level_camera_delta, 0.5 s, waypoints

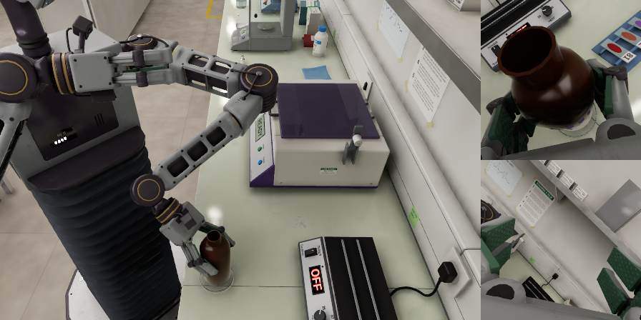R -125 284 552, 95 7 31, 31 -41 -86, 112. L -63 747 473, 68 65 -34, -46 1 -89, 72. Camera 857, -1 67 74, 100 1 0

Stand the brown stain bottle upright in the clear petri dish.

R500500500500500500500 L499513501500500500490
